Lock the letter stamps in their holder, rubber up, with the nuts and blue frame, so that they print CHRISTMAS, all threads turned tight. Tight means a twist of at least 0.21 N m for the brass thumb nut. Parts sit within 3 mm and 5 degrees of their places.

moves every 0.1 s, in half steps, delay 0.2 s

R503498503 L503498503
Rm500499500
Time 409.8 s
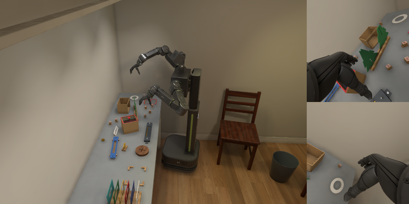C530 R446721780500600500404500527081t513490603i518589604m503590605r489590602l476588586e526673824 L478753672500600500596500473081t513510603i518411604m503410605r489410602l476412586e558742632

Ri498500500m500484499r500491501l500498501
Ri496500500m500463488r500464495l502480506 L503498500
Ri496500500m501453468r502447473l505455497
Ri497500500m502465463r502457456l506449473
Rl503468461
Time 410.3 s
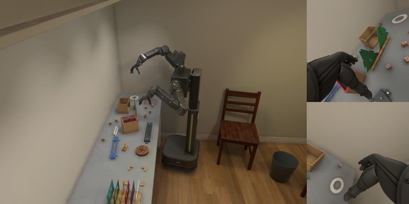C530 R446720780500600500404500527073t513490603i515589604m503561599r489565601l477575591e526673824 L478753672500600500596500473081t513510603i518411604m503410605r489410602l476412586e558742632

Rm501496489l502490471
Rm500499495l500500486
Rm500500496r500501496
Rr500500498l501500498 B500502502
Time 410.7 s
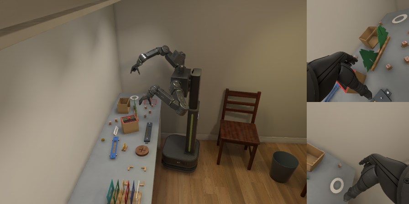C530 R446720780500600500404500527061t513489603i513589604m505536566r491533560l482532554e526673825 L478753672500600500596500473081t513510603i518411604m503410605r489410602l476412586e558742632

Rr500500498l500500499 B499508506
Rr500500498 B498516511
Rr500500499 B497524517
B496532523
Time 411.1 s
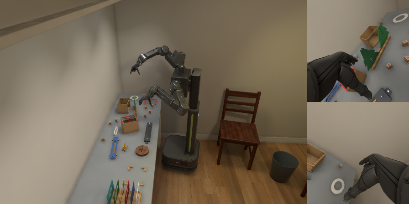C530 R446720778500600500404500527061t513489603i513589604m505536563r491533557l482532551e525673823 L478753671500600500596500473081t513510603i518411604m503410605r489410602l476412586e559742630

B496539527
B495545531
B494549535
B493553538
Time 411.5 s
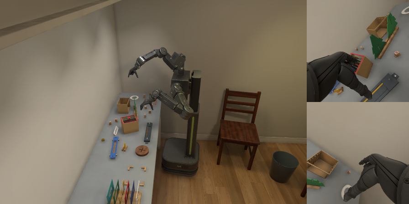C530 R442720752500600500402500519061t513489603i513589604m505536563r491533556l482532550e519673806 L483753647500600500598500481081t513510603i518411604m503410605r489410602l476412586e565742616

R506498500 B492556540
B491558542
B492559542
L503498503 B492559542
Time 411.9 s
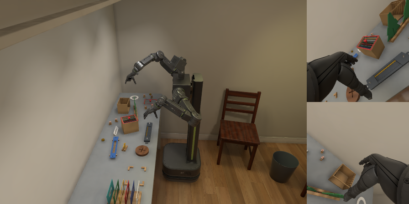C530 R440721712500600500400500508061t513489603i513589604m505536563r491533556l482532550e510673776 L493753612500600500600500493081t513510603i518411604m503410605r489410602l476412586e578742592

B492558541
B493555539
B494551536
B494546533
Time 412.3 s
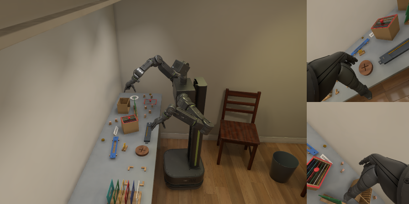C530 R444721668500600500400500495061t513489603i513589604m505536563r491533556l482532550e505673741 L508753576500600500600500505081t513510603i518411604m503410605r489410602l476412586e595742568

B494541530
B495535525
B497528520
B498520514
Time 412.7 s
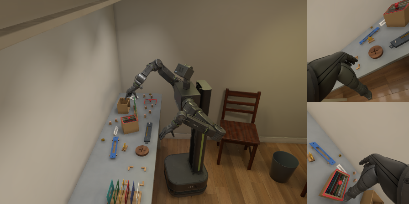C530 R450720636500600500401500485061t513489603i513589604m505536563r491533556l482532550e504673713 L523753551500600500599500515081t513510603i518411604m503410605r489410602l476412586e611742549

B499512509
hold
hold
hold
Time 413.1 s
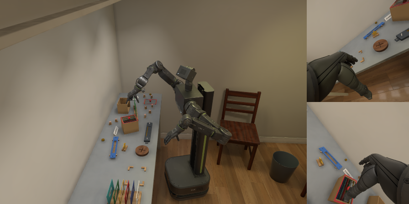C530 R453721623500600501402500481061t513489603i513589604m505536563r491533556l482532550e505673700 L530753541500600500598500519081t513510603i518411604m503410605r489410602l476412586e619742542

hold
hold
hold
hold
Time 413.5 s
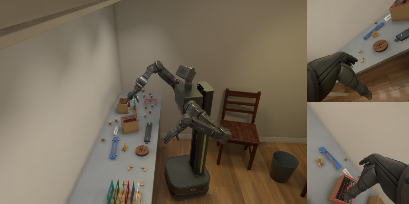C530 R453720624500600500402500481061t513489603i513589604m505536563r491533556l482532550e505673700 L530753542500600500598500519081t513510603i518411604m503410605r489410602l476412586e619742542

hold
hold
hold
hold
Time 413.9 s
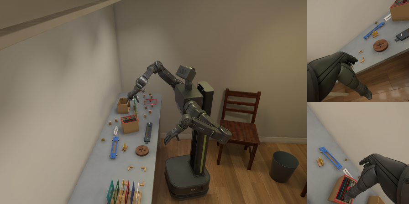C530 R453721624500600500402500481061t513489603i513589604m505536563r491533556l482532550e505673700 L530753542500600500598500519081t513510603i518411604m503410605r489410602l476412586e619742542

R505504521t500503501i500497501
R507512545501500501500t500509501i500492501
R509520578503500500500t500511501i500489501
R511528604506498500500t500512500i500487500e509492586
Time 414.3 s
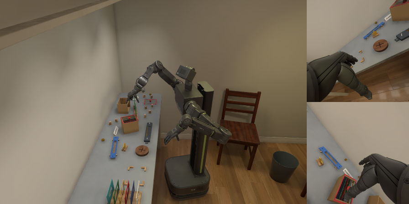C530 R453721624500600500402500481060t513490603i513588604m505536563r491533556l482532550e505673700 L530753541500600500598500519081t513510603i518411604m503410605r489410602l476412586e620742542

R513534623507498501500t500511500i500488500e515494600
R516538631507498501500t500504500i500495500r500501499e519500607
R517538635507500501500t501516499i501484499m500500498r500500498l501501498e521508611
R516538637508500500500t500501500i500499500m500500499r500501500l501500500
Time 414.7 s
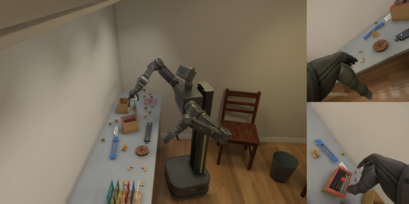C530 R455726642499600503402500481036t513506605i513571605m505536563r491533556l482532550e506672714 L530753542500600500598500519081t513510603i518411604m503410605r489410602l476412586e619742542

R516540637508500500500t500512499i500489499m500500499r500500499l501500499e515538620
R514540638508498500500t499497500i499505500m500500501r500500501l500500501e517550621
R514540638508498500500e527554620
R514540638508500500500e531566618
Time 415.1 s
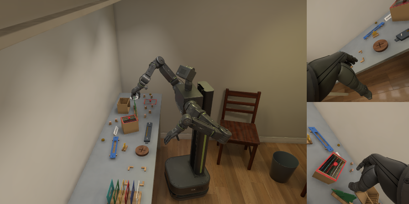C530 R457732664498600507402500480022t513514604i513562605m505536562r491534555l482533550e509674733 L530753542500600500598500519081t513510603i518411604m503410605r489410602l476412586e620742542

R516540637510500501500i500503500e535580617
R516540637509500503500
R516540637509498503500
R514540635508498500500e557612602
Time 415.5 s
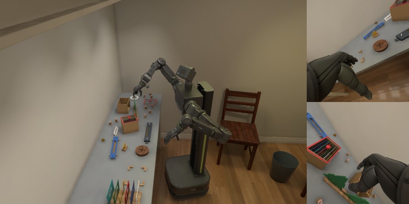C530 R458738684498599510402500480029t512510604i512568605m505536562r492534556l482533550e513685754 L530753542500600500598500519081t513510603i518411604m503410605r489410602l476412586e620742542

R514540638508500500500e563622591
R514540638510500501500e568634579
R514540638510500501500e572642566
R514540638510500501500
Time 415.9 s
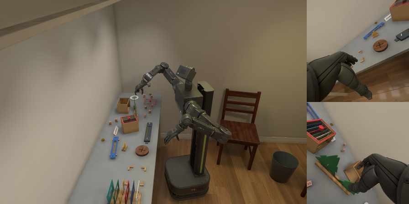C530 R461746710496599515402500478030t512510604i513569605m505536562r492534556l482533550e523703772 L530753542500600500598500519081t513510603i518411604m503410605r489410602l476412586e619742542

R513540640510500501500
R514542641510500501500e591602526
R516542640510500501500e592578516
R517542641510500501500e595552511
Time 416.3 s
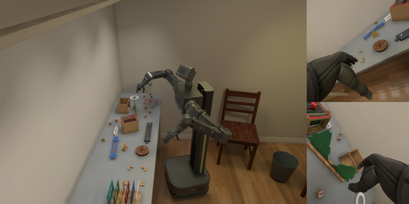C530 R462753732495598519403499477030t512510604i513569605m505536562r492534556l482533550e535726782 L530753542500600500598500519081t513510603i518411604m503410605r489410602l476412586e620742542

R516540643510502501500e591528506
R516538640510500501500e584518502
R516538640510500501500
R516538637510500501500
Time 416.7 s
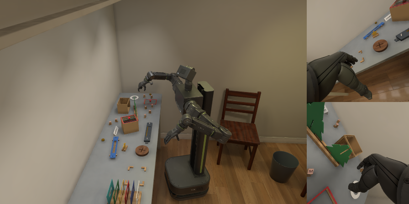C530 R464760755494597523403500477030t512510604i513569605m505536562r492534556l482533550e551737784 L530753542500600500598500519081t513510603i518411604m503410605r489410602l476412586e619742542

R514542635510500501500
R514548633509500503500
R513562626509500503500e532516495
R514576613509500503500e524516495
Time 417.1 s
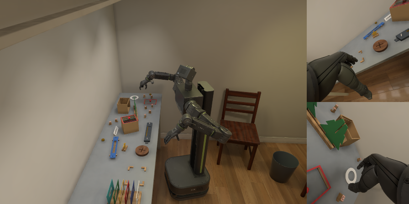C530 R466765775494596527403500477030t512510604i513569605m505536562r492534556l482533550e562740784 L530753542500600500598500519081t513510603i518411604m503410605r489410602l476412586e620742542

R510590587509500503500e515518495
R507598562507500501500e510516496
R504588534e506510497
R502570516504500501500
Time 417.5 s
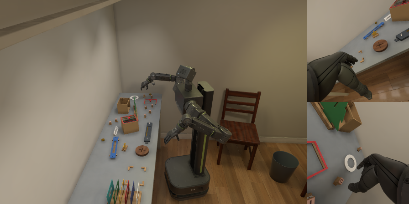C530 R468779796492595531403500476030t512510604i513569605m505536562r492534556l482533550e567742783 L530753542500600500598500519081t513510603i518411604m503410605r489410602l476412586e619742542

R502544504
hold
hold
hold
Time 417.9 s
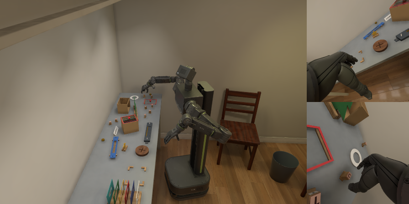C530 R468790799492594533403500476030t512510604i513569605m505536562r492534556l482533550e567743783 L530753542500600500598500519081t513510603i518411604m503410605r489410602l476412586e619742542

hold
R499500501
R497502503
R497502503
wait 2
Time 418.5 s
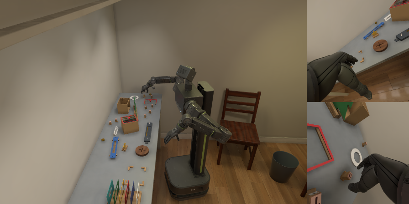C530 R468791799492594533403500476030t512510604i513569605m505536562r492534556l482533550e567743783 L530753542500600500598500519081t513510603i518411604m503410605r489410602l476412586e619742542

R499500499
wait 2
R497514500t500506500i500494500
R496530502t500512500i500489500
R496542502t500512500i500488500
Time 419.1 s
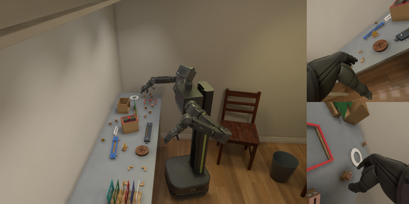C530 R467791799492594533403500476030t512510604i513569605m505536562r492534556l482533550e566743783 L530753542500600500598500519081t513510603i518411604m503410605r489410602l476412586e619742542

R497544503t500503500i500496500
R499534501t501505499i501495499m500500499r500500499l500500499
R501522501t500501500i500498500m500501500l501500500
Rt500503500i500497500m500500501
